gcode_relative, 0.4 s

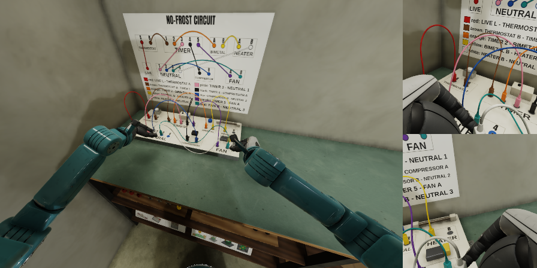R 524 -88 132, 50 51 -70, 71 -71 0, 1, tips 15 36 125, 16 59 126, 7 45 64. L 568 259 133, 46 -55 -69, -77 -63 -1, 1, tips 15 -36 124, 16 -59 126, 7 -45 64. Base. Camera 147 8 524, 74 7 -66, 10 -100 0

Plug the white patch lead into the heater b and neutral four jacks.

T1 G91 G1 X44.8 Y-8.4 Z0.6 A0.8 B-0.2 C0.0 S0.4
T1 M100 (thumb) 0.0 0.9 -0.9
T1 M100 (index) -0.1 -1.5 -0.7
T2 G91 G1 X19.5 Y-3.9 Z-7.4 A-0.5 B-0.2 C15.4 S0.2
T2 M100 (thumb) 1.0 -2.1 -0.8
T2 M100 (index) 0.9 2.3 -1.4
